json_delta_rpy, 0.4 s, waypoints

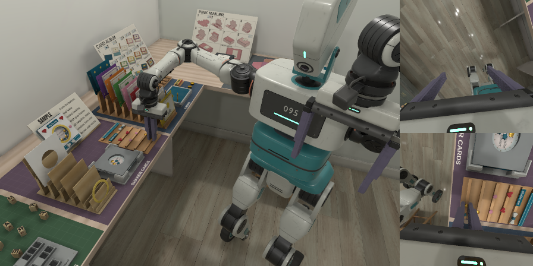R 318 -478 874, 0 0 -100, 39 -92 0, 10. L 399 187 1218, 0 0 -100, 0 -100 0, 128. Base. Camera 874 231 1603, -61 -49 -62, -65 75 4

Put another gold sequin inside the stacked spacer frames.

{"right": {"position": {"x": 14.0, "y": -0.5, "z": 23.2}, "rotation": {"roll": 0.0, "pitch": -0.1, "yaw": 0.0}, "grip": 0.07}}
